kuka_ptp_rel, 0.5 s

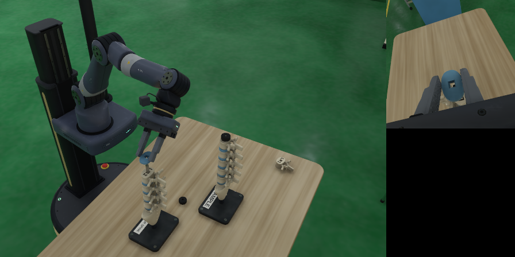R joints 8 43 39 -47 83 -107, 648 -240 351, 12 -74 -66, -99 -16 0, 33. Torso joints 422. Base. Camera 1244 -767 1089, -49 60 -63, 78 62 0

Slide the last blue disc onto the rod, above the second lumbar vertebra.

PTP_REL {A1 0.18, A2 0.17, A3 6.74, A4 -0.86, A5 -4.84, A6 5.01}
GRIP(26.7)
